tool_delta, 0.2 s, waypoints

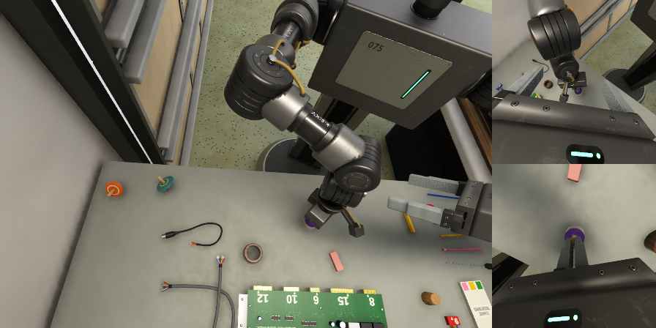R 264 655 157, 9 99 -8, -71 1 -70, 6. L 332 385 144, -63 61 48, 77 37 53, 110. Camera 724, 8 90 43, 100 -9 0

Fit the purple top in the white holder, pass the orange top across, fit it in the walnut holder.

R500500502500500499523 L500500500
